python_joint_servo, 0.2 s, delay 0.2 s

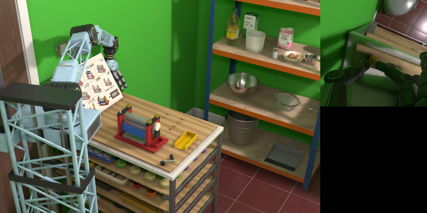R joints -13 76 -12 45 19 67 91, 921 158 47, -14 7 -99, -1 -100 -7, 9, tips 0 -20 175, 30 109 169, 0 13 175, -30 108 169. Torso joints 684. Base. Camera -1364 -823 1347, 83 23 -51, 27 -96 0
arm.servo_j([-0.233, 1.332, -0.213, 0.794, 0.325, 1.171, 1.596])
arm.gripper.move(0.009)
arm.move_thumb(0.000, -0.020, 0.175)
arm.move_index(0.030, 0.109, 0.169)
arm.move_middle(0.000, 0.013, 0.175)
arm.move_ring(-0.030, 0.108, 0.169)
torso.move(0.684)
base.move(0.000, 0.000, 0.000)

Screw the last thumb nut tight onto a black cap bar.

arm.servo_j([-0.234, 1.322, -0.214, 0.799, 0.323, 1.177, 1.597])
arm.gripper.move(0.033)
arm.move_thumb(0.000, -0.030, 0.176)
arm.move_index(0.030, 0.122, 0.160)
arm.move_middle(0.000, 0.026, 0.178)
arm.move_ring(-0.030, 0.124, 0.158)
